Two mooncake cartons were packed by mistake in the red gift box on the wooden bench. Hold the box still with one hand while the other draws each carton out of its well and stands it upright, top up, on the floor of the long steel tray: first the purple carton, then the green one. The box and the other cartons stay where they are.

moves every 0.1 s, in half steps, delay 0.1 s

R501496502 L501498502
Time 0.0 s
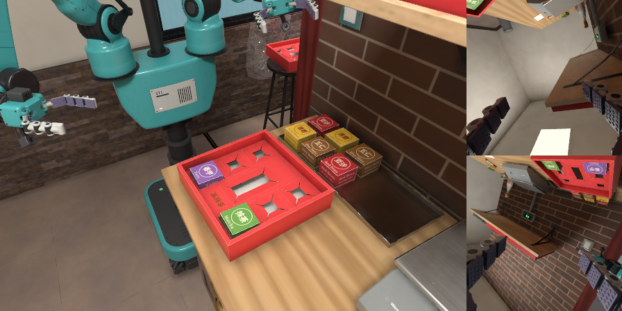C541 R411591393599507486513514598116e367510455 L532564448512507401598483511116e470489547

R501502502 L501502504e502506499
R501516502e500520498 L501516504e502520499
R499534504e499538498 L501534504e505536497
R499550504e498554493 L500552502e513548491
R500560502e498562491 L500560502e518554488
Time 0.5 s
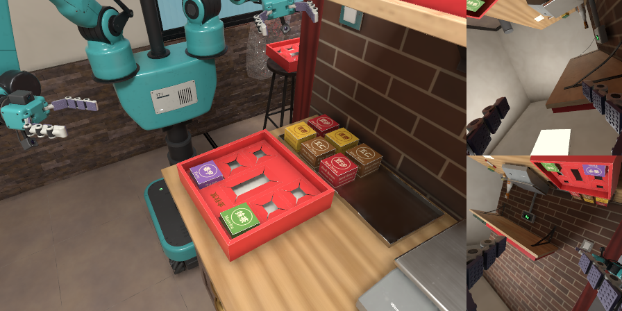C541 R411594393599507486513514598116e367513455 L532567448512507401598483511116e470491547

R501558502e498560493 L500558502e515554491
R501550502e500554498 L501550502e505552497
R501534504e504542507 L501536504e485550509
L501518504
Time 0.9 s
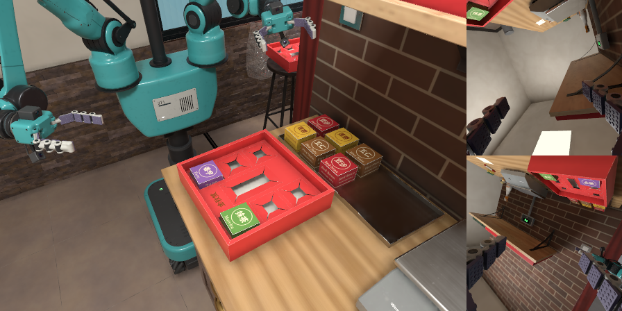C541 R411604393599507486513514598116e367523454 L532577447512507401598483511116e472500546

hold
hold
hold
hold
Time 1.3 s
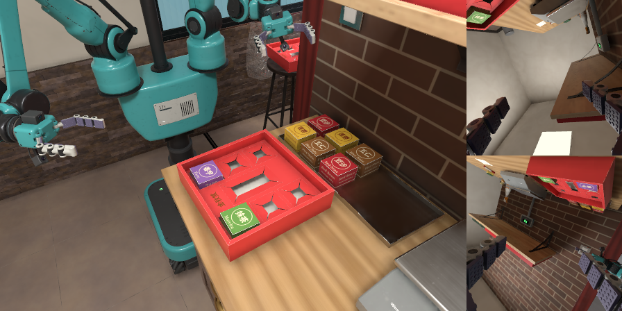C541 R410606394599507486513514598116e367526456 L532580448512507401598483511116e470504548

hold
R506500501493496502500 L492502500502504492500
R514504502486490505500 L481508495506510483500
R525508498479484509500 L470516488509516473500
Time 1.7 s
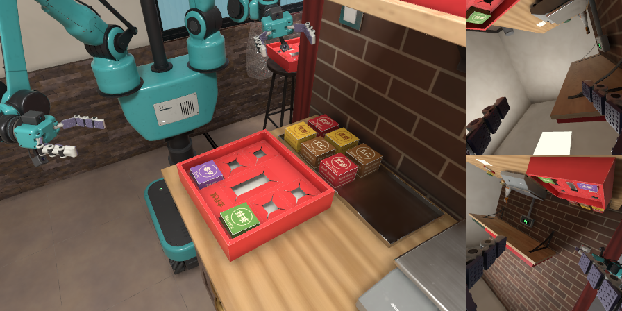C541 R411607394599507486513514598116e367526455 L532580447512507401598482510116e470504547

R532512496472480511500 L465522485512520468500
R538514495467478514500 L461526482513522464500
R542516496463474515500 L457526481514524462500
R542516498463474515500 L457526483514524460500
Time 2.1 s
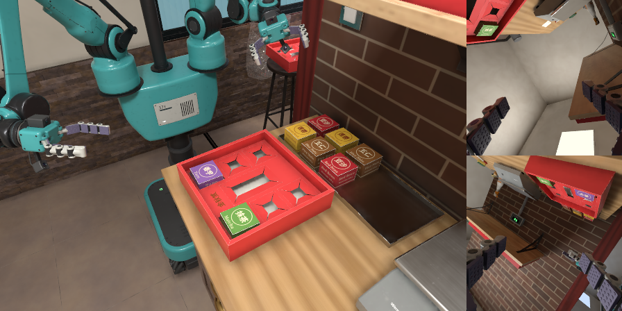C541 R415609392599512495501529596116e370527453 L527584445504512401594465499116e472504546

R542516496461472515489 L455526482516526461500
R542516496461474515500 L455526482516526461500
R542518496461472515479 L455526482516526461500
R544518497463474517500 L457526483514524460500
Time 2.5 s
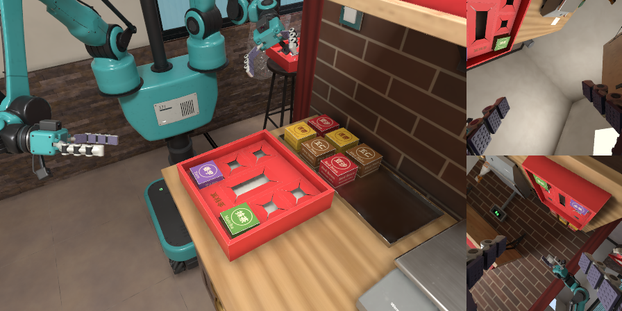C541 R423612391597521507483549586111e374527451 L519589441493521402582445483116e472504545

R544518497463474517492 L457526483514524460496
R542518496463474517500 L457526483514524460500
R543518494461472515491 L457528483516524461492
R543520494461472515500 L457528483516524461500
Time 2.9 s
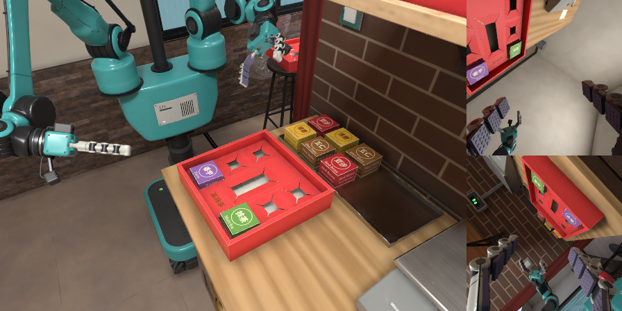C541 R431616390592535518463565567083e381527451 L511594437485533407561429465108e470504546

R543520494461472515491 L457526481514524460497
R540520496461474517500 L457526483514524460500
R540520498461474517492 L457526483514526460497
R540520498461474517500 L459526483516526461500
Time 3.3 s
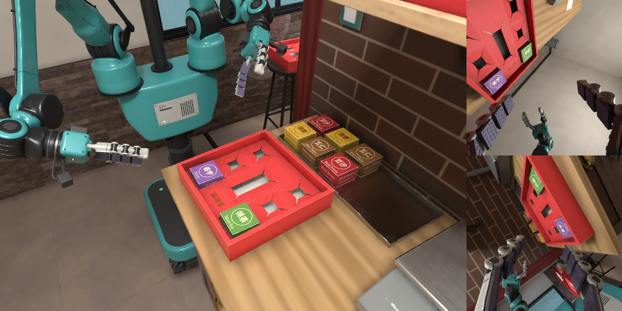C541 R437620389586546523449573547068e385526451 L504599434482543412540421453105e469504547

R540522498461474515491 L459528483516524461497
R540522496461474515500 L459528481514524460500
R540524496461474515491 L459528483514524460496
R538524495461474517500 L459526483514524460500
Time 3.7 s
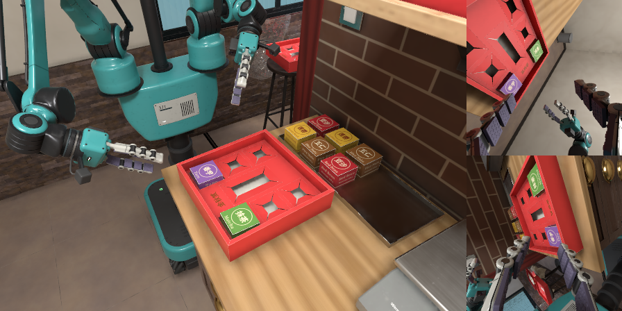C541 R444624388578559524437575521050e390525453 L497604431481555419514419442099e469504547

R538524497463472517497 L459526483514524460497
R538526497463472517500 L459528481514524460500
R538526497461472515500 L459530481514524460497
R533528498461474515500 L461530482514524460500
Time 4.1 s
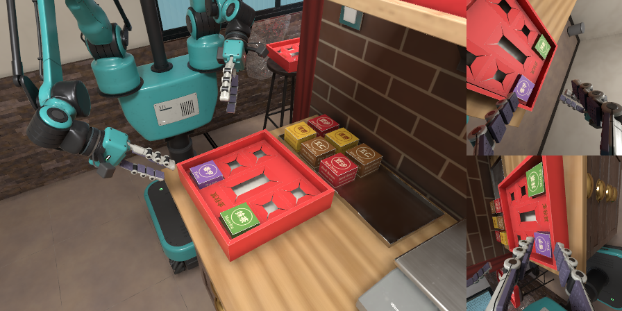C541 R450629387567571521429570494037e395524454 L490609427484565426486424436091e469504546

R531528500461476515500 L461530482514524460497
R526528503465478514500 L463530482516524461500
R522526504470480511500 L463530482516524461496
R518528503479486509500 L463530482516524461500
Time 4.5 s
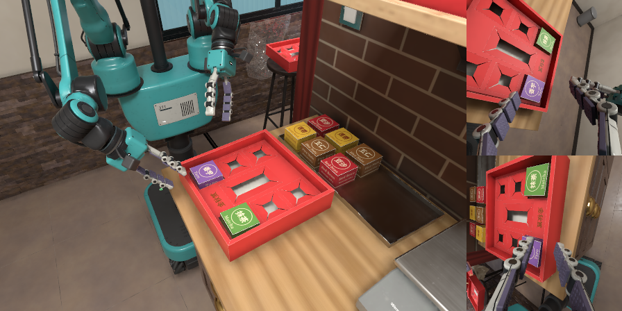C541 R456634386558580514426559468037e400523456 L484615424491574434460436434085e469504542

R515528504488492505500 L463532482514524460500
R512520503 L464534480514524460500
L466534481514524460500
L468536481514524460500
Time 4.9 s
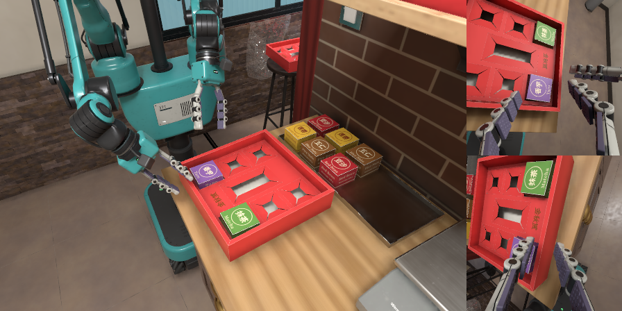C541 R459639386554583511426553458037e403524456 L478621420501581441438454436081e469505535

L472536482514524460500
L473538483516524461500
L477540484516524461500
L483540485515522465500
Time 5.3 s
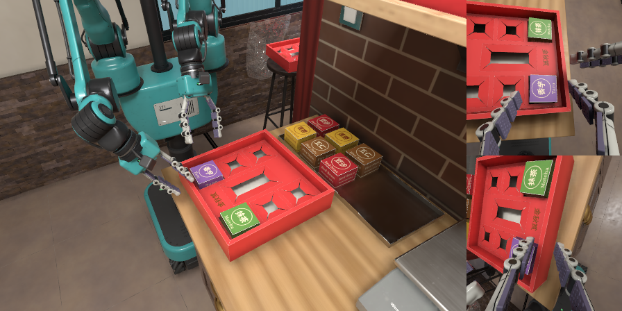C541 R459640386554583511426553459037e403524456 L472628417513584447421476443081e466508525

L490538489512520468500
L496538491508514477500
R501498504 L500536494506510485500
L503526497
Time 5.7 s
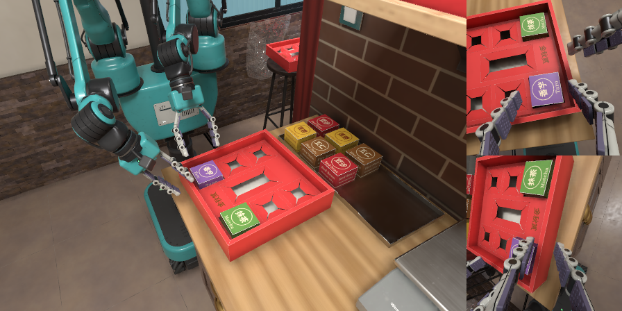C541 R459640386554583511426553459037e403524456 L470635414523584451412496452081e463511514

L502512499503502497500
R501496502 L501502502
hold
hold
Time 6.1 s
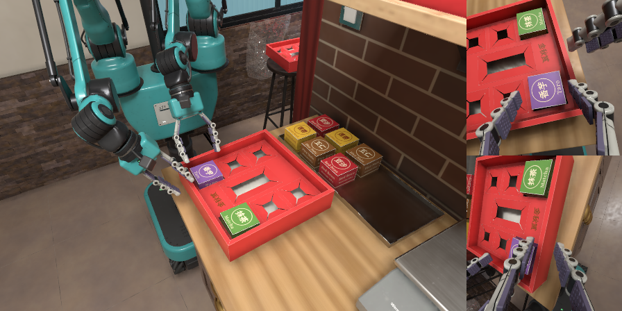C541 R459640386554583511426553459037e403524456 L470639413525584452411500454081e462513510

hold
hold
R501494504 L501494504
hold
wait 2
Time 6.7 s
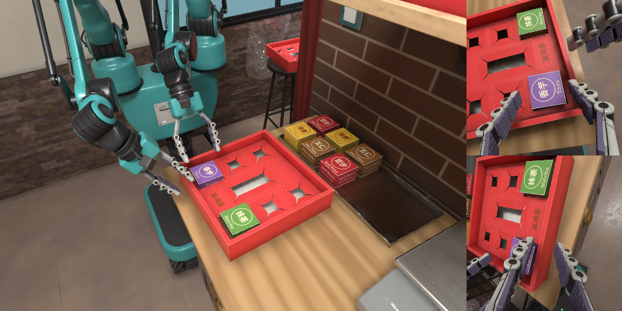C541 R459639386554583511426553459037e403524456 L470638414525584452411500454081e462513510

hold
R512512503 L503516497498500500500
R521528505 L506534491
R529540507 L507550487
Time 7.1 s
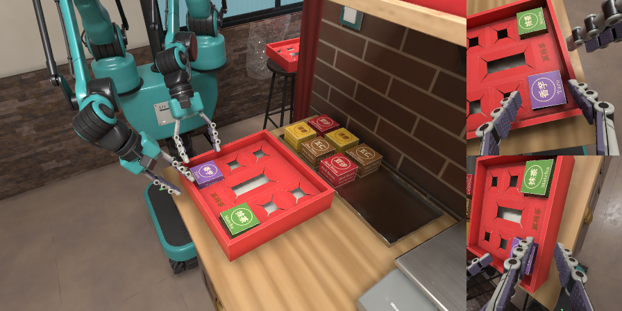C541 R460640387554583511426553459037e403524456 L470640413525584452411500454081e462513510

R530542506 L509554488
R525534506 L506548491
R517522506 L506540493
R509512506 L503528497
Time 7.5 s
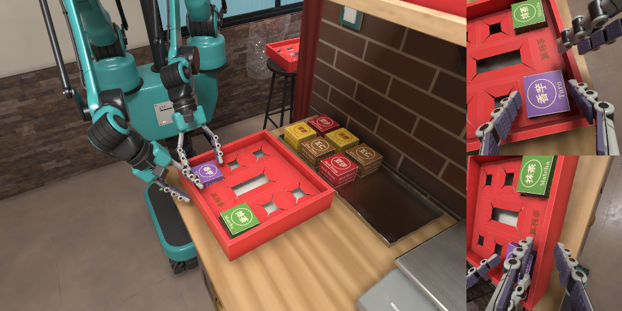C541 R464648387554583511426553459037e406528452 L472649411525584451411500454081e462519500

L502520499
hold
hold
R501496502
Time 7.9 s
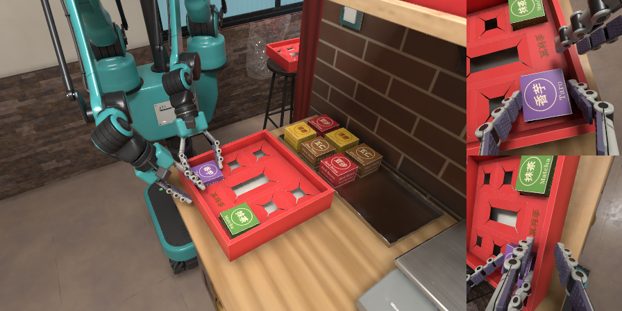C541 R465649388554583511426553459037e407529451 L472652410525584451411500454080e462522496

R501496502498500501477 L500498500500500500460
L500498500500500500460
L500498502500500500460
L501498502500500500460
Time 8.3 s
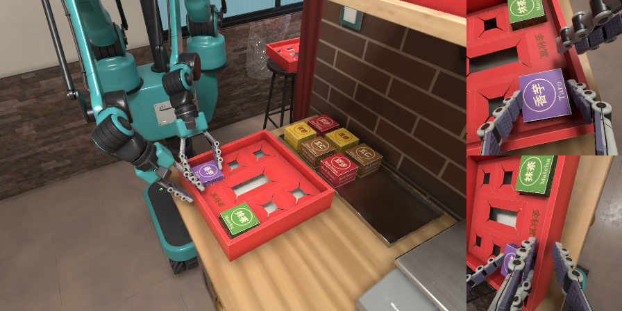C541 R465649388554584510426552458019e407529451 L472652410525584451411500454073e462522496

L501498502500500500490
L501498502500500500490
R501498502500500498497 L501500502500500500490
hold
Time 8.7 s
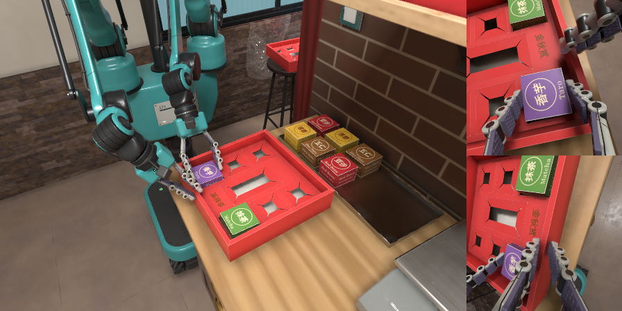C541 R465649388554584510426552458016e407529451 L472652410525584451411500454071e462522496

hold
R501498502500500500500
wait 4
L501482502
L501462502
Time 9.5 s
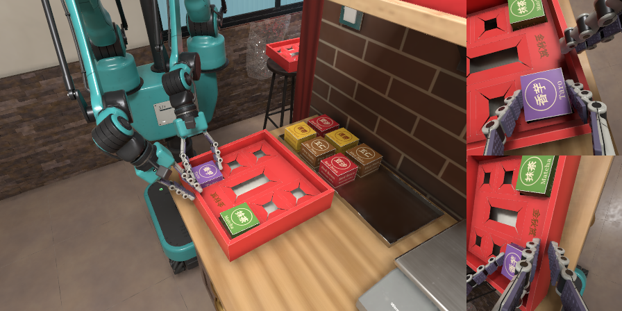C541 R465649388554584510426552458016e407529451 L472652410525584451411500454071e462522496

L501434502
L506414501
L531404493
L560408484
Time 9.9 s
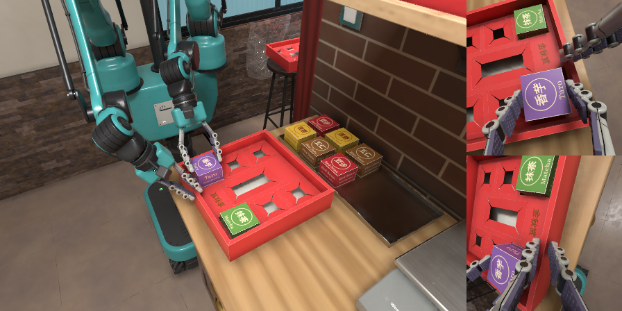C541 R465649388554584510426553458016e407529451 L472642410525584452411500454071e462517503

L593430474
L615454470
L626476466
L631486466
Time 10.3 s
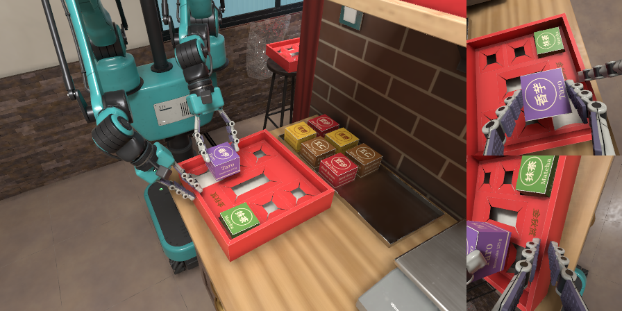C541 R465649388554584510426552458016e407529451 L487631405524584452411499454071e468512512

L633492464
L633496464
L633496464
L631496466
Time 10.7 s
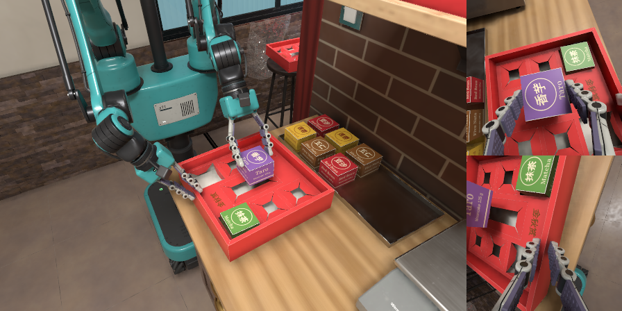C541 R465649388554584510426552458016e407529451 L509631398524584452411499455071e475515508

L631496466
L631496466500500500500
L631496466
L631496466
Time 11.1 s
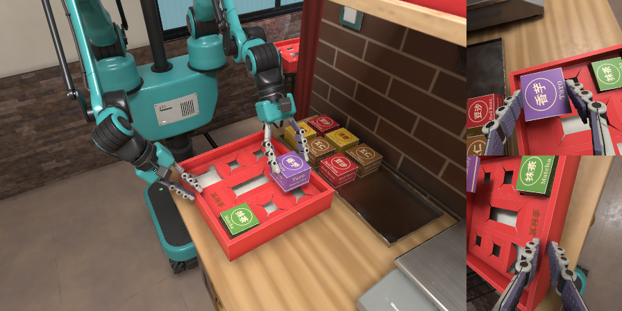C541 R465649388554584510426552458016e407529452 L531631392524584452411499455071e484519503

L631496466
L629496463499500498500
L629496463
L629498465
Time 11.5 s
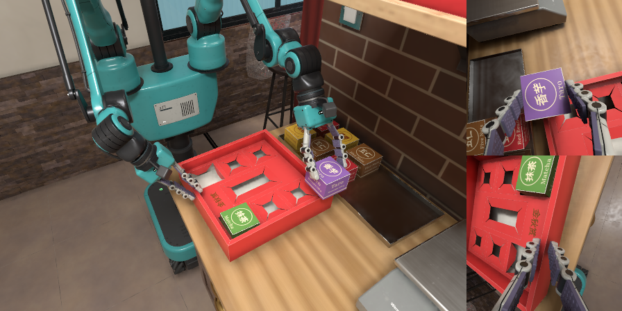C541 R465649388554584510426552458016e407529452 L554631385524584452411499455071e494526497

L629502465
L626506466
L616508468
L602510473
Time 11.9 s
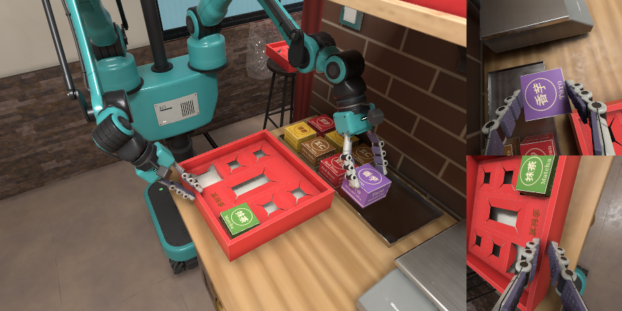C541 R465649388554584510426552458016e407529452 L575632378524584452411500455071e504537492

L582512478
L564512483
L538506489500502500500
hold
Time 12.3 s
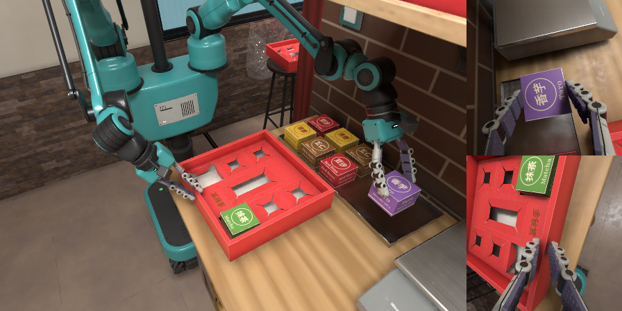C541 R465649388554584510426552458016e407529452 L589634374524584452411500455071e513549488

hold
hold
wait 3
L496496501
hold
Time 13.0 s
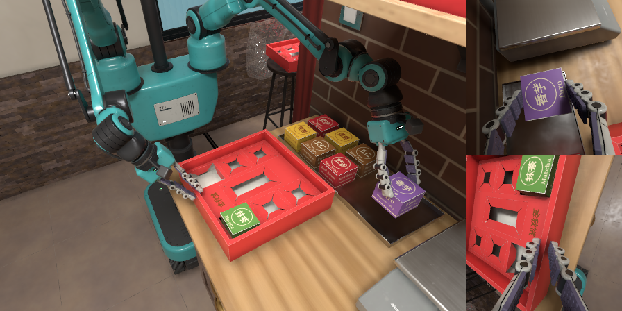C541 R465649388554584510426552458016e407529452 L591635374524584452410500456071e514551487

hold
hold
hold
L496508501499500498500
L494524500
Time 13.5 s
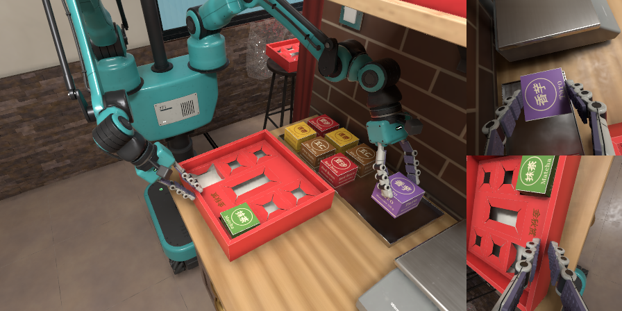C541 R465649388554584510426552458016e407529452 L590635374524584452410500456071e514551487

L492544500
L496558501
L498562501
L500558502
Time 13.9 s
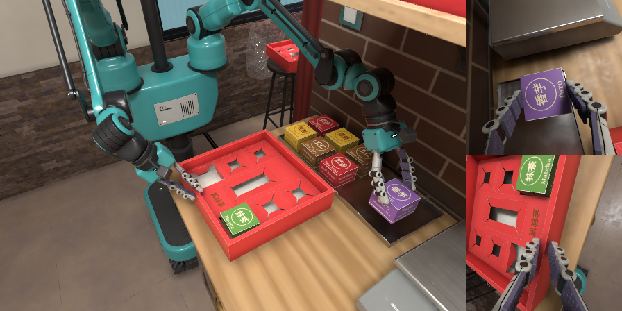C541 R465649388554584510426552458016e407529452 L590641373525584451410500456071e514553486

L500546502
L498532501
L498520501
L498510501500500500521
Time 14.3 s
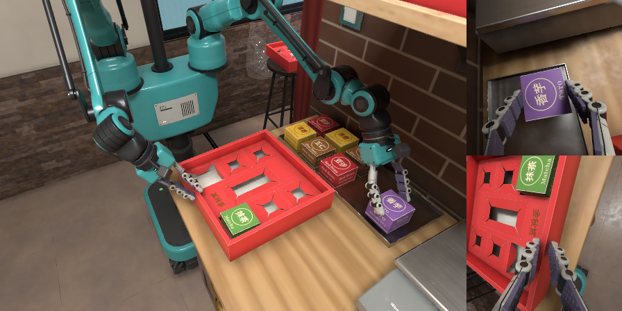C541 R465649388554584510426552458016e407529452 L590651373525584451410500456071e516558484

L500504502
hold
hold
hold
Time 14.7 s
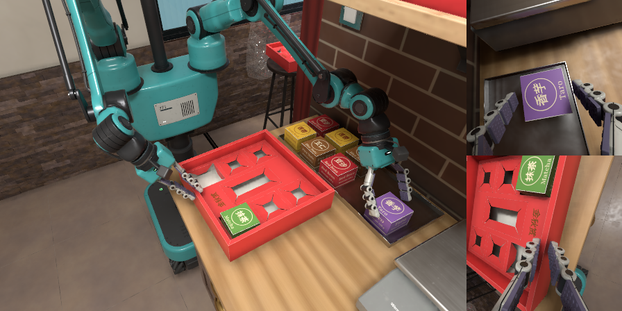C541 R465649388554584510426552458016e407529452 L590652373525584451410500456092e516559483

L498496501
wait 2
L496476507
L491452512
L477428517
L456416518
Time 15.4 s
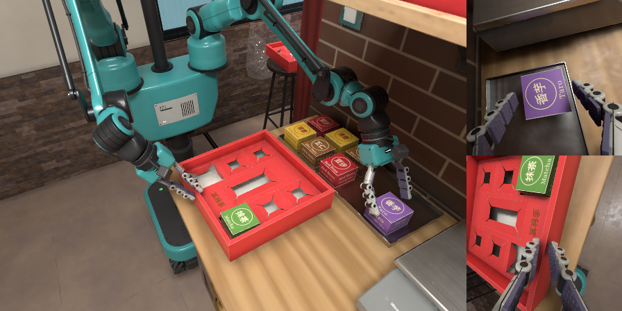C541 R465649388554584510426552458016e407529452 L589650374525584451410500456092e515557484

L425426512
L398444505
L377466497498500500500
L370482493498498500496
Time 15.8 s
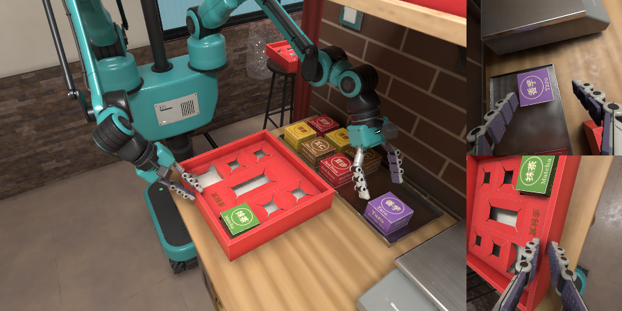C541 R465649388554584510426552458016e407529452 L579638376525584451410500456092e509544488

L366492492
L366496490500498500493
L366498490500500500500
L366498490
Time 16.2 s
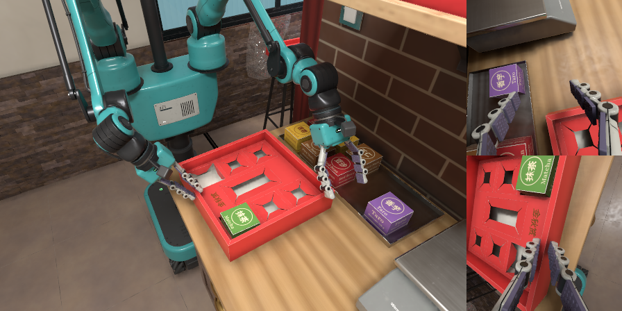C541 R465649388554584510426552458016e407529452 L557636375526583450411500455085e498535489

L366498492498500500497
L368498491498500500495
L368498493
L368500491
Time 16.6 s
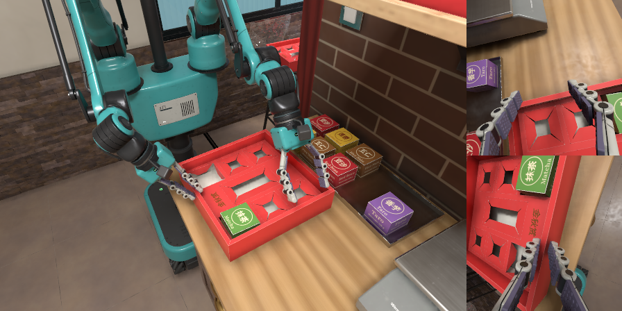C541 R465649388554584510426552458016e407529452 L534636374526582450411501454080e488531490

L368502493500500500500
L370504491
L382506494498500500500
L396508496
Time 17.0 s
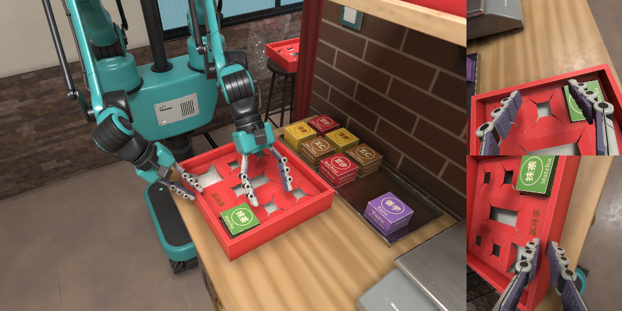C541 R465649388554584510426552458016e407529452 L512637372527582450411501454080e479529489

L414508498
L432508499
L458504502
L479500501
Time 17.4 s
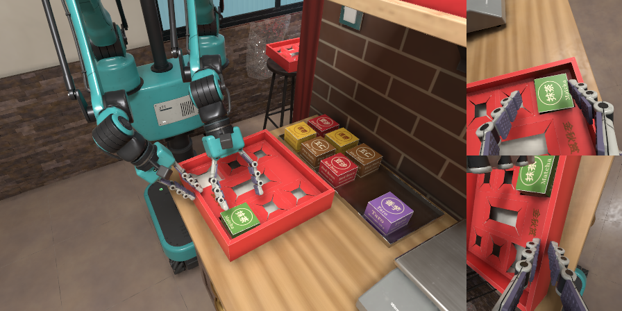C541 R465649388554584510426552458016e407529452 L496639372527582449411501454080e472529488

hold
hold
hold
hold
hold
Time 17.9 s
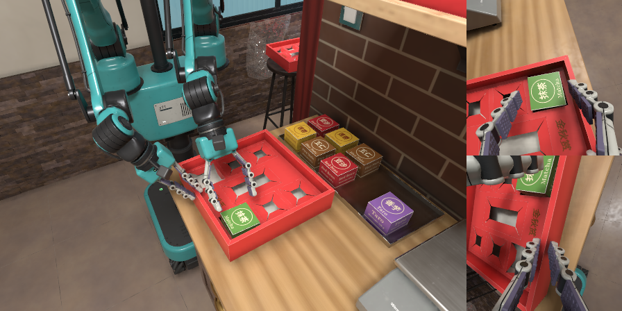C541 R465649388554584510426552458016e407529452 L494639371527582449411500454080e471529488

L501498502
L503498503
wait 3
L502510500
L503526497
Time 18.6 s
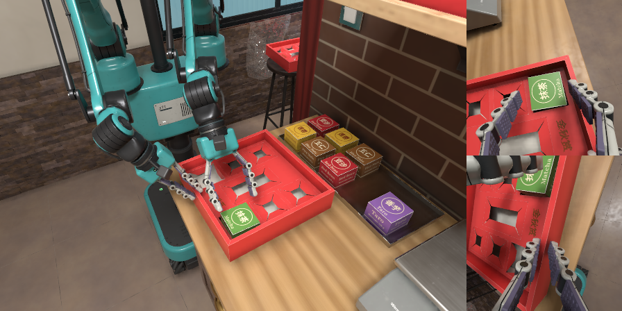C541 R465649388554584510426552458016e407529452 L494639371527582449411500454080e471529488

L506542493
L506550491
L506548491
L506540493
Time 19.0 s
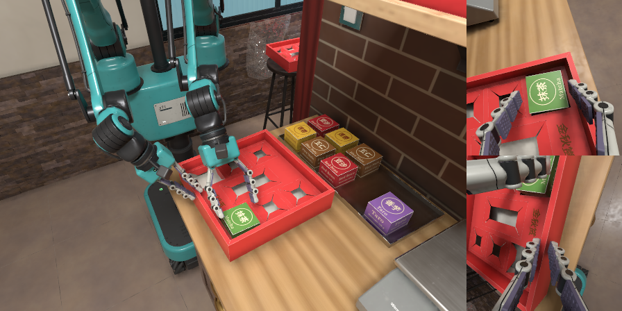C541 R465649388554584510426552458016e407529452 L495646370527582449411500454080e472533484

L503528495
L502518499
L500510500
hold
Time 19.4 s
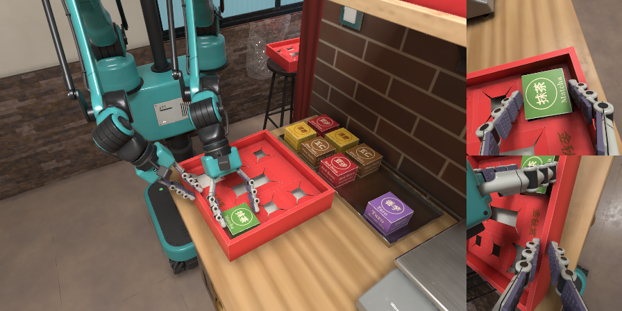C541 R465649388554584510426552458016e407529452 L496652369527582449411500454080e472537481

hold
L501498502500500500460
L501498502500500500460
L501498502500500500460
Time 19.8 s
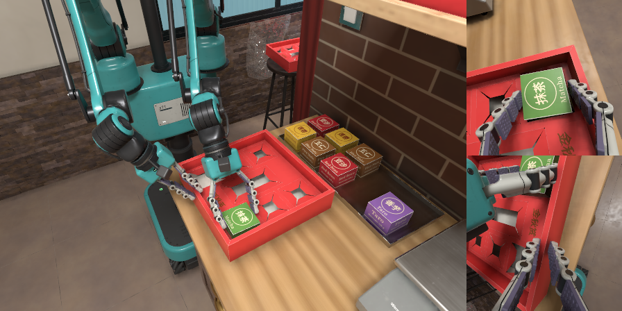C541 R465649388554584510426552458016e407529452 L496652369526582449411500454080e472537480

L500498500500500500490
L500498500500500500490
L500498500500500500490
hold
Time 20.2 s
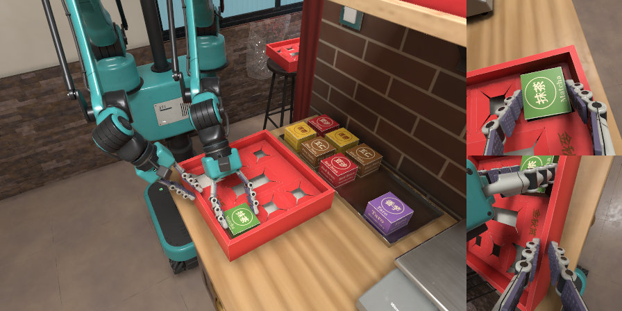C541 R465649388554584510426552458016e407529451 L496652369526582449411500454071e472537480

hold
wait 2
L501482502
L501462502
L501434502
